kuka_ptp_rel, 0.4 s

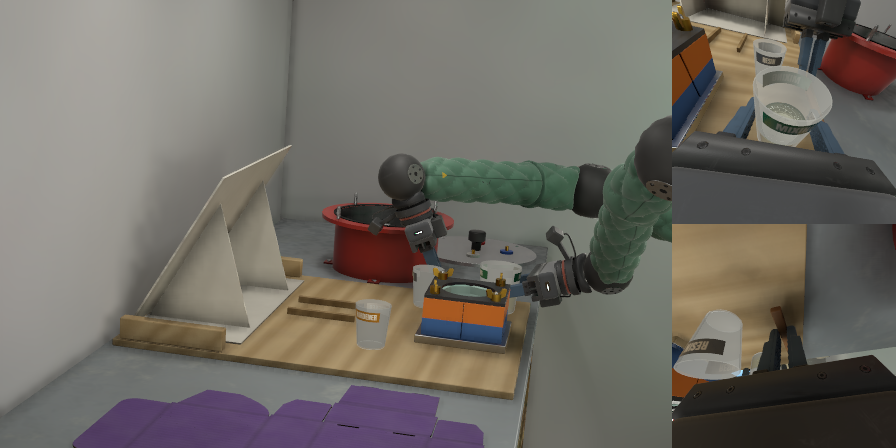R joints 98 70 -92 95 -69 113 48, 682 -541 46, -40 13 -91, -31 -95 0, 11. L joints 117 -15 -112 106 31 -72 -61, 600 -449 51, 82 -47 -32, -50 -87 0, 67. Torso joints 458. Base. Camera 1301 1446 576, -20 -96 -21, -98 19 7

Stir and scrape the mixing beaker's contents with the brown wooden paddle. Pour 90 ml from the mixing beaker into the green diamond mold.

R: PTP_REL {A1 3.86, A2 1.25, A3 4.09, A4 3.58, A5 -2.75, A6 1.02, A7 -9.26}
R: GRIP(0.2)
L: PTP_REL {A1 -0.14, A2 -0.10, A3 -0.14, A4 -0.03, A5 -0.16, A6 -0.06, A7 0.12}
L: GRIP(64.0)
SET_torso({t1 2.3})
